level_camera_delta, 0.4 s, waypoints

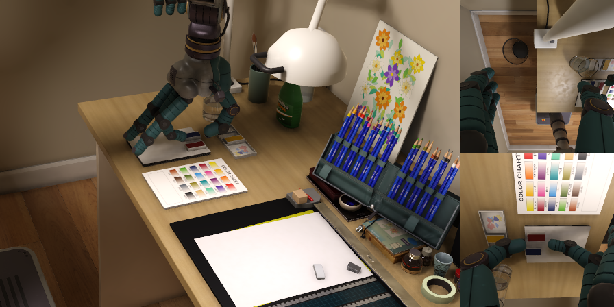R -16 989 1652, -3 100 0, -90 -2 -44, 48, tips 0 -40 208, 37 164 206, 0 37 211, -37 159 211. L -63 825 1998, 0 100 0, 43 0 -90, 202, tips 0 120 232, 37 -117 234, 0 -117 234, -37 -117 234. Camera 1030, 4 53 85, 100 -7 0

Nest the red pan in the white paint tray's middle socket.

R502522502499500501500t500500500i500500500m500499500r500506494 L500500500500500500500
